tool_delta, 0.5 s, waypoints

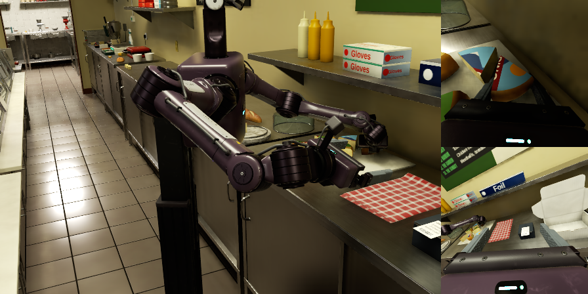R 277 334 852, 80 18 57, 52 27 -81, 110. L 613 651 1793, 21 54 81, 97 0 -25, 75. Base. Camera 688, -2 33 94, 100 5 0

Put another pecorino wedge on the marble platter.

R500500500 L556480472500500499492 B500500500
